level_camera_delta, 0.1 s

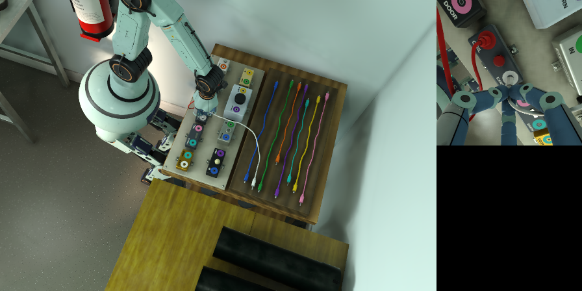R 42 1326 769, -4 100 7, 20 8 -98, 1, tips 0 -9 146, 7 4 146, -7 3 146. Base. Camera 2196, 7 90 43, 100 -8 0

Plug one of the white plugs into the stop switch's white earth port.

R501503501500500500499t500507497i490495494m511495494 B500500500
